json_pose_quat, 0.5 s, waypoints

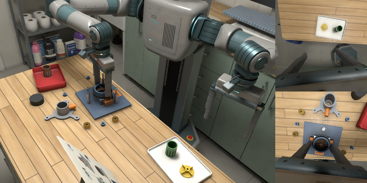R 546 -7 71, 0 0 -100, -30 -95 0, 86. L 500 519 167, 0 -1 -100, 0 -100 1, 128. Camera 1188 658 777, -63 -47 -62, -63 78 5
{"right": {"position": [0.546, -0.007, 0.071], "rotation": [0.000, -0.989, 0.151, -0.001], "gripper": 0.086}, "left": {"position": [0.500, 0.519, 0.167], "rotation": [0.003, 1.000, 0.000, 0.001], "gripper": 0.128}}

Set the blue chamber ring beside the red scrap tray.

{"right": {"position": [0.545, -0.007, 0.071], "gripper": 0.061}, "left": {"position": [0.500, 0.519, 0.168]}}
